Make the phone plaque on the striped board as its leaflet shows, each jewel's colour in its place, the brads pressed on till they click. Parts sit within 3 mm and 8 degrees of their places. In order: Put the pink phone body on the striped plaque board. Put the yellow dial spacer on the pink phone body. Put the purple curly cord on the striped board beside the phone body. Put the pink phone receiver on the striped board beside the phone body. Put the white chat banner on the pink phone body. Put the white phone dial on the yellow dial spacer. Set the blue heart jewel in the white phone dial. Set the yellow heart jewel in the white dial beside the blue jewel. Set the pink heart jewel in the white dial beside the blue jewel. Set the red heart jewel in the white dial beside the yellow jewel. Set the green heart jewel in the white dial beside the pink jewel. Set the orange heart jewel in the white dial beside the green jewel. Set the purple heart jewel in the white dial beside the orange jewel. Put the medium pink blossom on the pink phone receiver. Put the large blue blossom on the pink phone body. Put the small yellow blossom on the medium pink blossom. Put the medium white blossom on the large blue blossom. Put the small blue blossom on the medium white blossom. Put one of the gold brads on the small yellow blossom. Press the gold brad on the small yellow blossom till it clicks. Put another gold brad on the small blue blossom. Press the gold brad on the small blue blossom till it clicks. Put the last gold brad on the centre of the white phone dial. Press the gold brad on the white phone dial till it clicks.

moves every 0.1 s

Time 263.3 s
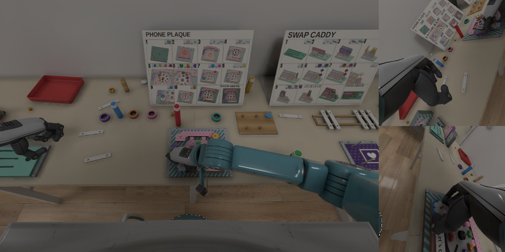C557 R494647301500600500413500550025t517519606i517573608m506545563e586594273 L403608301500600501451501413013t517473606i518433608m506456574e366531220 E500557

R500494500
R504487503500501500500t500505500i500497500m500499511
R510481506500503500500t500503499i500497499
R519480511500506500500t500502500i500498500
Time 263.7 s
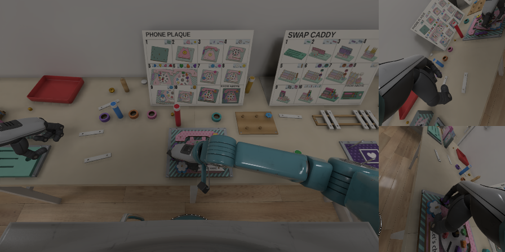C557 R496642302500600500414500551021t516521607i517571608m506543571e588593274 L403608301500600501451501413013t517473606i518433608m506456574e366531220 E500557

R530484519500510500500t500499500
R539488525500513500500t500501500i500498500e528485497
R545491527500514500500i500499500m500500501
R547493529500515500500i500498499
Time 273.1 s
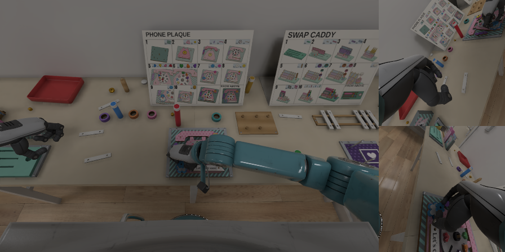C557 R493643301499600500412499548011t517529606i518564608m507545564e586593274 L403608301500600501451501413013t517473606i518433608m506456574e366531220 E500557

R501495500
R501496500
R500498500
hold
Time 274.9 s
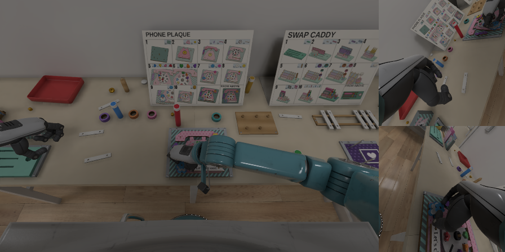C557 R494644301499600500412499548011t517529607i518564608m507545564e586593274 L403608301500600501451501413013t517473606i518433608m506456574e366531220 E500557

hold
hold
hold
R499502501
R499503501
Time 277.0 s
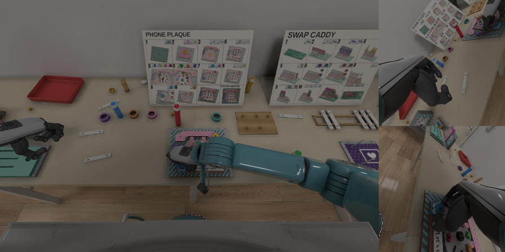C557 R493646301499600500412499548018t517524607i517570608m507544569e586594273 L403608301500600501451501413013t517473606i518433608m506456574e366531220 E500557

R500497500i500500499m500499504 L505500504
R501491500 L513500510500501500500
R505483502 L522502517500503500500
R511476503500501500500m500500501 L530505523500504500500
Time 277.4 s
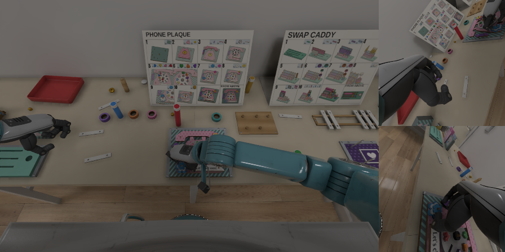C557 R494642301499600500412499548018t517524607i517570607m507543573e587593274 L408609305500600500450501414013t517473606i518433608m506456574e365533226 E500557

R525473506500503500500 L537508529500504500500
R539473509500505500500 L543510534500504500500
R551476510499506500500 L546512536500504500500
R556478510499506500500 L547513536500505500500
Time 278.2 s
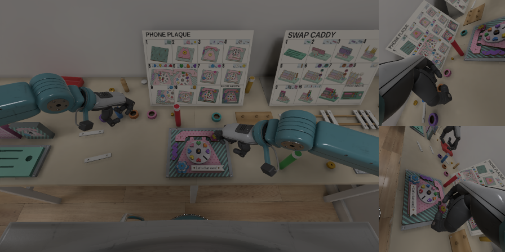C557 R535623309499600500422499563018t517524607i517570607m506544574e620571263 L446619335501600500438500421013t517473606i518433608m506456574e378552270 E500557

R561486504499508499500 L547516535501505500500
R560485502499509499500 L546517536501504500500
R560486499500509500500 L545519535501504500500
R560486497500509500500 L544522534501505500500
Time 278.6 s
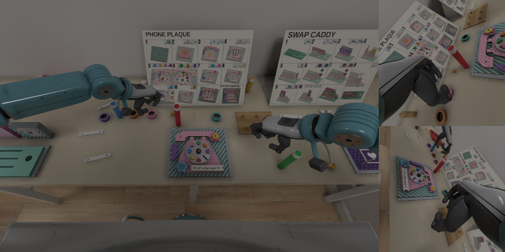C557 R557617310500600500429500571018t517524607i517570607m506544574e633552249 L463625348501600500434500425013t517473606i518433608m506456574e396559287 E500557

R560486495500510500500 L539524530501504500500
R559486492500510500500 L531526525501503500500
R554487489500510499500 L521526517501502500500
R547488488500509499500e498464472 L511523511501501500500
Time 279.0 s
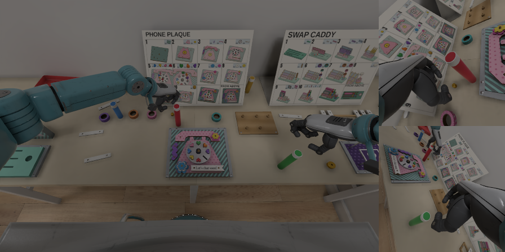C557 R585610307500600501442499581018t517524607i517570607m506544574e636531234 L480637361500600500429500429013t517473606i518433608m506456574e414566295 E500557

R537492488499507500500 L504516505
R527496491500506500500 L500507502
R516500494
hold
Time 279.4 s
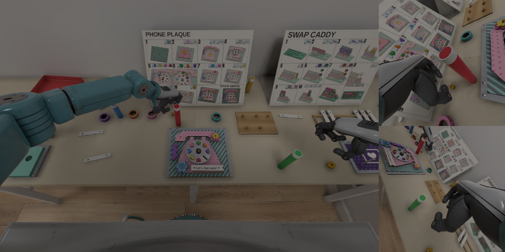C557 R598608303500600501449499586018t517524607i517570607m506544574e635522227 L481641362500600500429500429013t517473606i518433608m506456574e418568295 E500557

hold
R500500500 L500500500
hold
hold
L500505500
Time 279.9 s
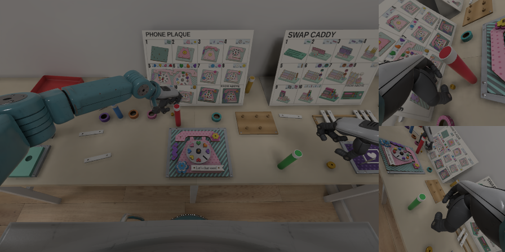C557 R598608303500600500449500586018t517524607i517570607m506544574e635522227 L481641362500600500429501429013t517473606i518433608m506456574e418568295 E500557

L500512500
L500517500
L500517500
L500516500e508504500
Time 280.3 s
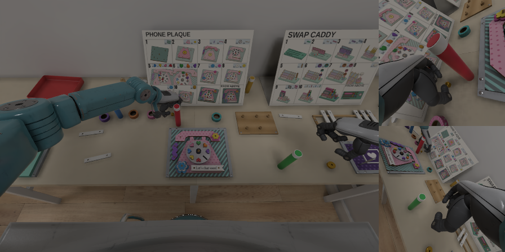C557 R598608303500600500449500586018t517524607i517570607m506544574e635522227 L481648362501600500429500429013t517473606i518433608m506456574e420571295 E500557

L500514500e508503500
L500509500
L500506500
L500504501
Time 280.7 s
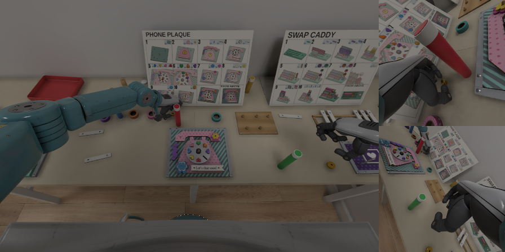C557 R598608303500600500449500586018t517524607i517570607m506544574e635522227 L480652362500600500429500429013t517473606i518433608m506456574e423573295 E500557

hold
L500501500
Lt500499500i500501500
Lt500495500i500505500
hold
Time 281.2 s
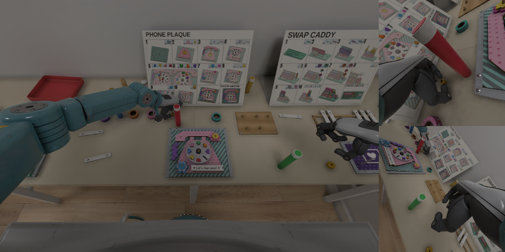C557 R598608303500600500449500586018t517524607i517570607m506544574e635522227 L481652362500600500429501429011t517471606i518435608m506456574e423573295 E500557

Li500505500
Li501505500
Lt500499500i500505500
Lt501498500i501505500
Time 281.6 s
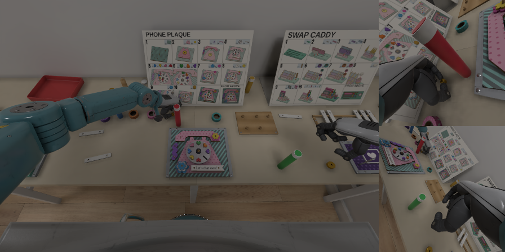C557 R598608303500600500449500586018t517524607i517570607m506544574e635522227 L481652362500600500429501429004t517468606i518441608m506456574e423573295 E500557

Lt500501499i500501499
Lt501496498i501505497m500500498
Lt501491495i502509494m500500497
Lt501488495i502511494m500500497
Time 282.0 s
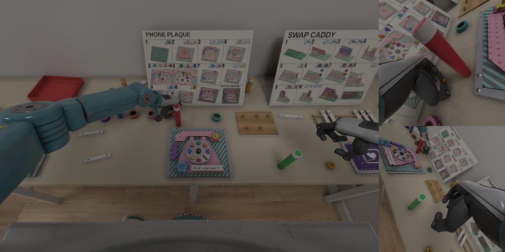C557 R598608303500600500449500586018t517524607i517570607m506544574e635522227 L480652362500600500429501429002t518466605i519442607m506456572e423573295 E500557

Lm500500497
Lt501488495i502512494m500500497
Lm500500497
Lm500500497
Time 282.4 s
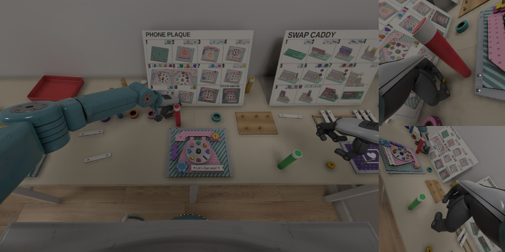C557 R598608303500600500449500586018t517524607i517570607m506544574e635522227 L481652362500600500429501429002t518466606i518443608m506456569e423573295 E500557

Lt501488494m500500497
L500496500
L500491499m500500497
L500480500
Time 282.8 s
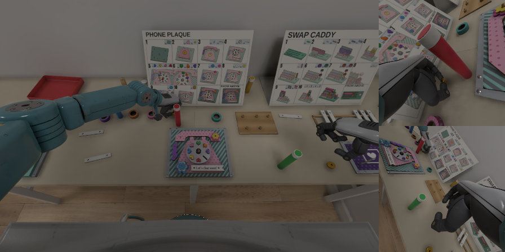C557 R598608303500600500449500586018t517524607i517570607m506544574e635522227 L481649362500600500429501429002t517466606i518443608m506456565e422572295 E500557

L500469500
L502456499i503513492m500499498
L505446497
L511440492e484470507
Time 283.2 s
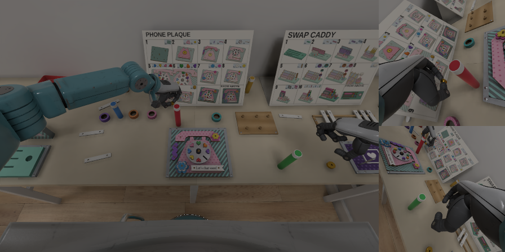C557 R598608303500600500449500586018t517524607i517570607m506544574e635522227 L482629361500600501429501429002t517466606i518443608m506455563e415564296 E500557

L517440487e489469507
L529454479
L543473470
L550498466
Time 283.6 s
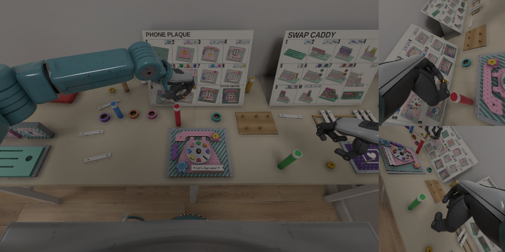C557 R598608303500600500449500586018t517524607i517570607m506544574e635522227 L497613351500600501429501429002t517466606i518443608m506455562e414555299 E500557

L550517466
L548532467500499500500
L545539468
L538541472e533526494
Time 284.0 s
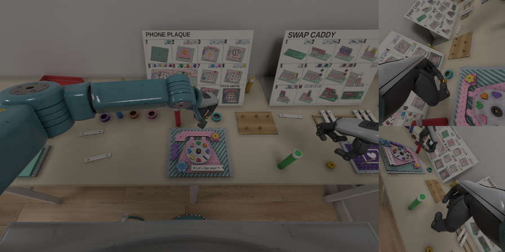C557 R598608303500600500449500586018t517524607i517570607m506544574e635522227 L516627338500600500430500429002t517466606i518443608m506455562e428565300 E500557

L531539478
L521535485
L512530491
L505518496
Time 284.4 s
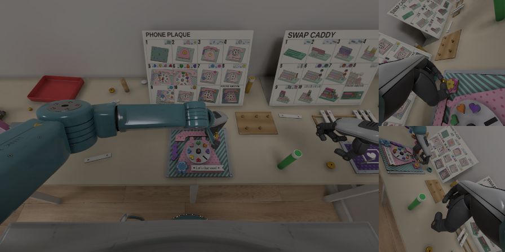C557 R598609303500600500449500586018t517524607i517570607m506544574e635522227 L524641332500600500430500429002t517466606i518443608m506455562e438574296 E500557

L502507499
hold
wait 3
L499500500
hold
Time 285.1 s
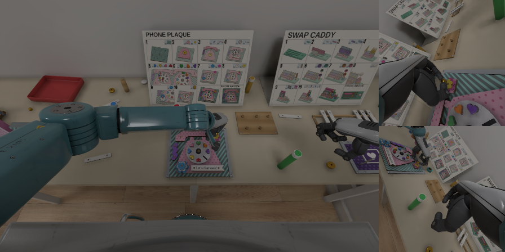C557 R598609303500600500449500586018t517524607i517570607m506544574e635522227 L525642332500600501430501429002t517466606i518443608m506455562e439575296 E500557

L499500501
hold
hold
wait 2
L500502500
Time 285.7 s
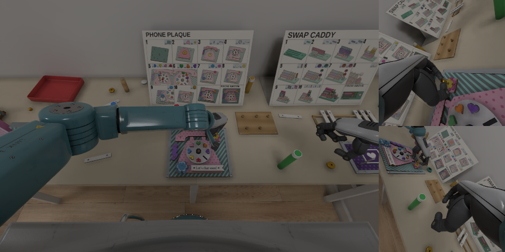C557 R598609303500600500449500586018t517524607i517570607m506544574e635522227 L524642332500600501430501429002t517466606i518443608m506455562e439575296 E500557

L501504501
L501505501
L500505500
L500505500
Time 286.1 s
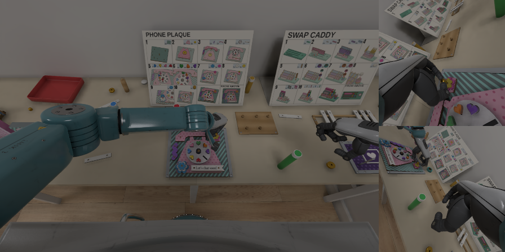C557 R598609303500600500449500586018t517524607i517570607m506544574e635522227 L524644332500600501430501429002t517466606i518443608m506455562e439576295 E500557

L500504500
L500503500
L500503499
hold
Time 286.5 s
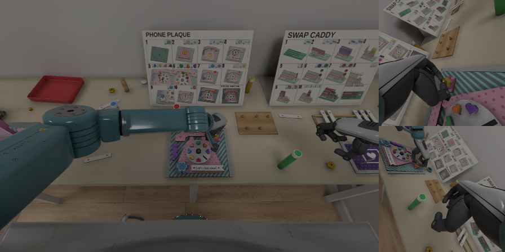C557 R598609303500600500449500586018t517524607i517570607m506544574e635522227 L524645332500600501430501429002t517466606i518443608m506455562e440576295 E500557

L500501500
hold
hold
Lt501492497i502509495
Lt500498499i500502499
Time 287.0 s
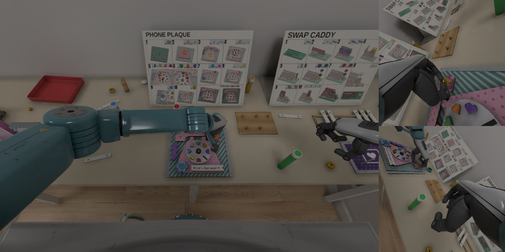C557 R598609303500600500449500586018t517524607i517570607m506544574e635522227 L525645332500600501430501429002t517466606i518443608m506455562e440577295 E500557

Lt500501500i500499500
Lt500502500i499498500
Lt500503501i500498500
Lt500503501i500498499
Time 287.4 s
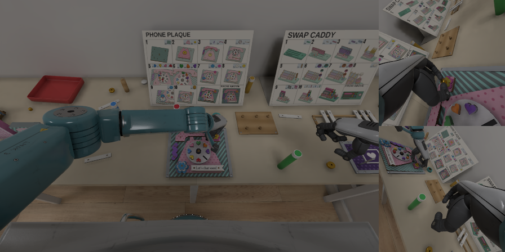C557 R598609303500600500449500586018t517524607i517570607m506544574e635522227 L525645332500600501430501429005t517468607i518440609m506455562e440577295 E500557

Lt500504500i500497500
Lt500501499i499496499m500501504
Lm500501506
hold
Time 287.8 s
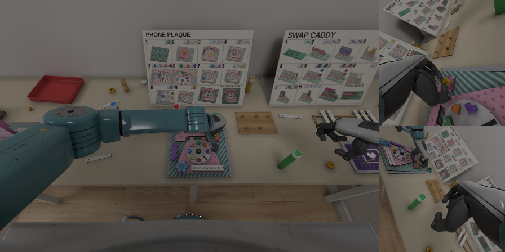C557 R598609303500600500449500586018t517524607i517570607m506544574e635522227 L524645332500600501430501429009t517470606i518437608m506456566e440577295 E500557

L500499500m500500506
L500497500m500500506
L500495500
L501494500i500501500
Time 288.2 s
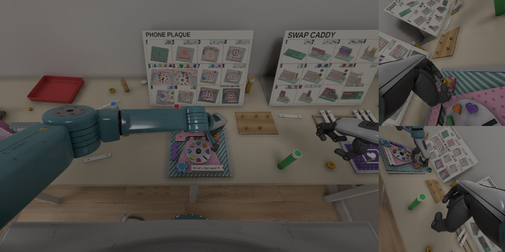C557 R598609303500600500449500586018t517524607i517570607m506544574e635522227 L524644332500600501430501429009t517470606i518436608m506456573e440576295 E500557

L501494500m500500501
Lm500500501
hold
Lt500499500i500501500
Lt500495500i500505500
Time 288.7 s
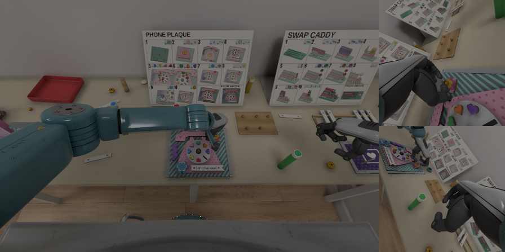C557 R598609303500600500449500586018t517524607i517570607m506544574e635522227 L525643332500600501430501429009t517470606i518437608m506456574e439576295 E500557

hold
Li500505500
Li500505500
Lt500499500i500505500
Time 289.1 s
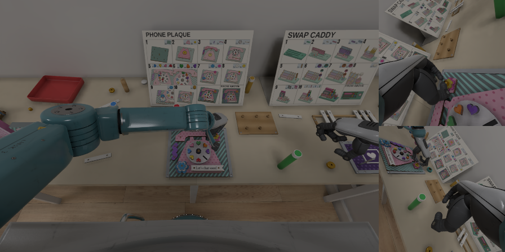C557 R598609303500600500449500586018t517524607i517570607m506544574e635522227 L525643332500600501430501429001t517465606i518442608m506456574e439576295 E500557

Lt500498500i500505500
Lt501498500i501505499
Lt500497500
Lt500497500i500503500
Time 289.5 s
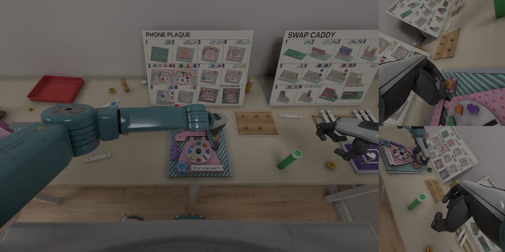C557 R598609303500600500449500586018t517524607i517570607m506544574e635522227 L525643332500600501430501429000t518463606i519448608m506456574e439576295 E500557

Lt500496500
L500501500t500496500i500501500
L500503500t500495500
L500505500t500499499i500503499m500500499
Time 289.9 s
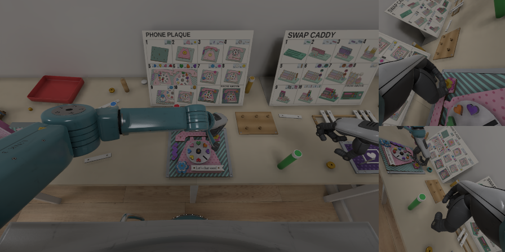C557 R598609303500600500449500586018t517524607i517570607m506544574e635522227 L525643332501600501430501429000t517459607i519448608m506456574e440576295 E500557

L500505500t501498498i501504498m500500497
L499507500t501494496i501508496
L499510499t502489493i503511493m500500497
L499510499t502488493i502511493m500500497
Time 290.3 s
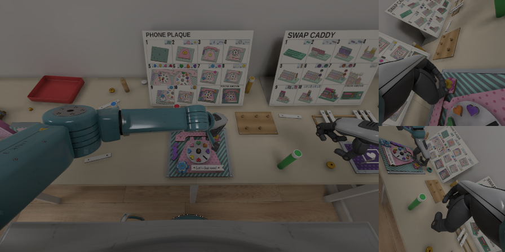C557 R598609303500600501449500586018t517524607i517570607m506544574e635522227 L525644333501600501430501429000t517460605i520450606m507456571e440576295 E500557

L499509499499500501500m500500497
L499505499m500500497
L499500499m500500497e499497503
L499497499m500500497e498495503
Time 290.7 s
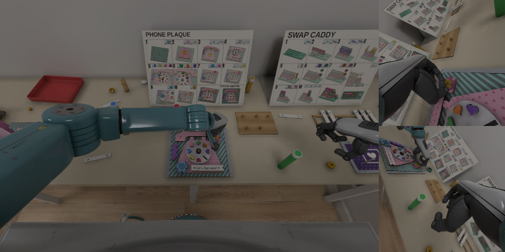C557 R598608303500600500449500586018t517524607i517570607m506544574e635522227 L525643332500600500430500429000t518460605i520450607m507456567e440575295 E500557

L499495500m500500497
L500495500t502488493m500500497
Lm500499498
L500499500m500499498
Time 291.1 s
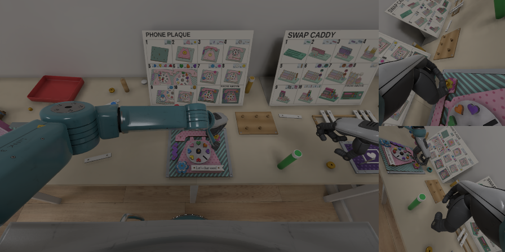C557 R598608303500600500449500586018t517524607i517570607m506544574e635522227 L525642332500600500430500429000t518460606i520450607m507456563e440575296 E500557

hold
hold
L500497500
L500491500t501492496i501507496m500499498
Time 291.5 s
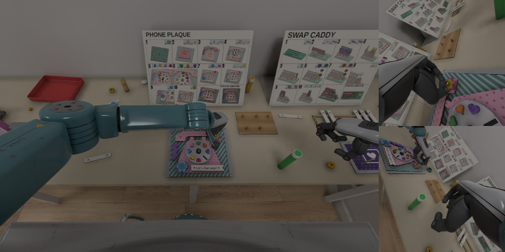C557 R598609303500600500449500586018t517524607i517570607m506544574e635522227 L525641332500600500430500429000t518460606i520450607m507455562e439574296 E500557

L497482500500499500500t501496497i501503497m500500499
L492473500500498500500t500504499i499493500m500501505
L481468500500494500500t500511500i499484501m500501507
L470466499500490500500t499512500i497484501m500501511
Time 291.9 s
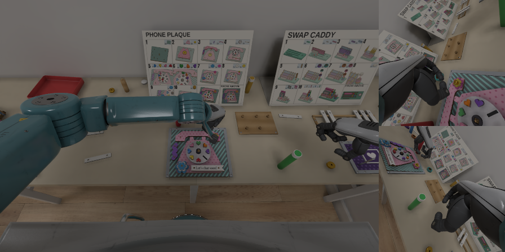C557 R598609303500600500449500586018t517524607i517570607m506544574e635522227 L519629332500600501434501424003t518466605i519440607m507456567e434571298 E500557

L459470500500487500500t500511502i498488501m500501508e462487501
L451477499499485500500t500506501i499495500e459488497
L447483499499483500500t500502501e458492491
L446488499500482500500e459495487
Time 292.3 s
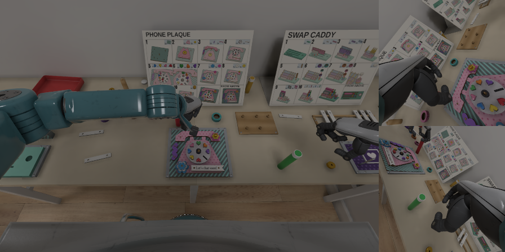C557 R598608303500600501449500586018t517524607i517570607m506544574e635522227 L498620332501600501453501412014t517474606i518432608m507457574e416566296 E500557

L445493499500482501500i500501500e461496484
L445496499499483501500e462496482
L445498499499483501500t500499500e463495480
L445500499500482500500e465495478
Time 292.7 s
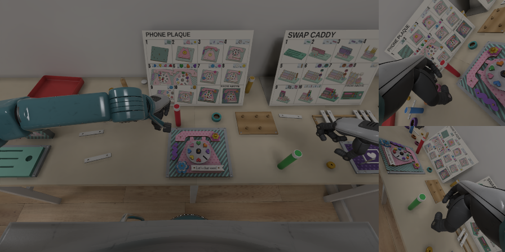C557 R598608303500600500449500586018t517524607i517570607m506544574e635522227 L475618331500600501477501403013t517473606i518433608m507457574e400564288 E500557

L445502499500482500500e467494476
L445504499499482501500
L445505499499482501500
L445506499500483500500
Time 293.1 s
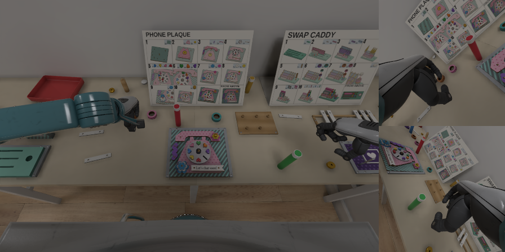C557 R598608303500600501449500586018t517524607i517570607m506544574e635522227 L451619330500600500504500400013t517473606i518433608m507457574e387562277 E500557

L445507499500483500500
L445508499500483500500e479489475
L446509499500482501500e481488477
L446509499500482501500
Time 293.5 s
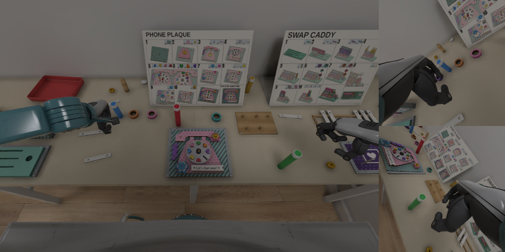C557 R598608303500600501449500586018t517524607i517570607m506544574e635522227 L428623329500600500529500404013t517473606i518433608m507457574e377558266 E500557

L446511499500483500500
L446512499500483500500
L451512499500484501500
L457512499500486501500
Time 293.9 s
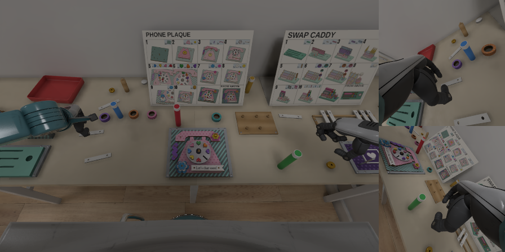C557 R598608303500600500449500586018t517524607i517570607m506544574e635522227 L406628329500600500551500414013t517473606i518433608m507457574e372555257 E500557

L466512500500489500500
L476511500500492500500
L486508499
hold
